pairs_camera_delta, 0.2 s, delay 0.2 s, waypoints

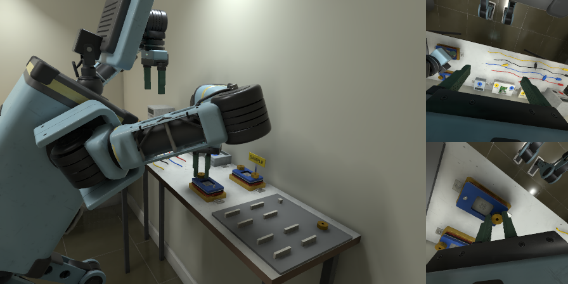R -36 96 894, -5 96 29, -98 -10 15, 23. L -197 -180 969, -5 96 29, -54 -27 80, 110. Base. Camera 402, 5 -96 -29

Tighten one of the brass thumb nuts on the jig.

R: position x=+2 y=-1 z=+0 rotation rx=-2.5 ry=+51.0 rz=+15.3 grip=-3 | L: position x=+1 y=+0 z=+0 | base forward=-1 left=+0 turn_left=+0.0
